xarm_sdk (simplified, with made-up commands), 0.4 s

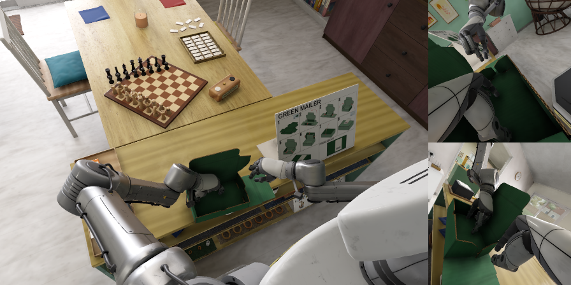R 457 -166 833, 28 26 -92, 67 63 39, 3, tips 16 34 134, 18 58 136, 7 47 80, -11 44 71. L 480 9 767, -3 -1 -100, 2 100 -1, 52, tips 11 -4 133, 16 -96 135, 7 -47 73, -11 -45 65. Base. Camera 90 241 1779, 50 -29 -82, -43 -90 6
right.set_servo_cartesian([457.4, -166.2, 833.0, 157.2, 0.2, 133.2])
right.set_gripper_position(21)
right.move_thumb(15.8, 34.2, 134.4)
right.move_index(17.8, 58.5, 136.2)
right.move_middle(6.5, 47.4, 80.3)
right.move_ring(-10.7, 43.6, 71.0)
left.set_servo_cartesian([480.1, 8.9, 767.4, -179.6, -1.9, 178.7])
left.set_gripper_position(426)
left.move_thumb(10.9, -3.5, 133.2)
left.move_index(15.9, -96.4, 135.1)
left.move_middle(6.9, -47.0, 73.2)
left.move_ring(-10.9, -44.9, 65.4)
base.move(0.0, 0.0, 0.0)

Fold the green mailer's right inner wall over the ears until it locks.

right.set_servo_cartesian([466.7, -156.3, 837.8, 157.8, 0.1, 132.8])
right.set_gripper_position(4)
right.move_thumb(17.3, 42.2, 134.4)
right.move_index(18.1, 55.8, 135.5)
right.move_middle(6.5, 47.4, 80.4)
right.move_ring(-10.7, 43.6, 70.2)
left.set_servo_cartesian([478.8, 10.6, 754.9, -178.6, -2.2, 178.6])
left.set_gripper_position(397)
left.move_thumb(10.9, -7.0, 133.9)
left.move_index(15.9, -95.5, 136.0)
left.move_middle(6.9, -47.0, 76.8)
left.move_ring(-10.9, -44.0, 67.8)
